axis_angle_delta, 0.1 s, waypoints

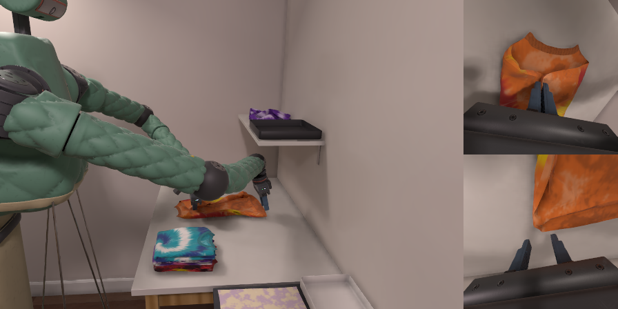R 861 297 841, 24 0 -97, 0 100 0, 40. L 550 390 812, 0 40 -92, -3 92 40, 3. Base. Camera 442 -1033 1472, 19 94 -27, 98 -19 2

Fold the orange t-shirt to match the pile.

right position: 0.0 0.0 0.0; rotation: 0.36 -0.19 -0.92 0.4
left position: 0.0 -1.2 0.0; gripper: 0.6
base: 0.0 -0.1 0.0
